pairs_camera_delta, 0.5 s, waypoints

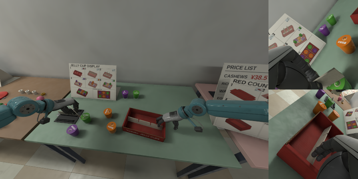R 200 227 550, 5 78 63, -96 -13 24, 80, tips 15 -1 125, 21 94 126, 4 94 125. L -358 135 547, 7 69 72, -46 66 -59, 0, tips 14 -38 124, 20 -49 125, 4 -53 124. Base. Camera 1384, 0 -77 -64

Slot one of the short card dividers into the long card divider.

R: position x=+0 y=+0 z=+0 thumb thumb_x=+0 thumb_y=+0 thumb_z=+0 index index_x=+0 index_y=+0 index_z=+0 middle middle_x=+0 middle_y=+0 middle_z=+0 | L: position x=+173 y=+11 z=-8 rotation rx=-0.6 ry=+26.5 rz=+21.2 thumb thumb_x=+5 thumb_y=-20 thumb_z=-8 index index_x=+0 index_y=+9 index_z=-5 middle middle_x=+0 middle_y=+3 middle_z=-2 | base forward=+0 left=+0 turn_left=+0.0
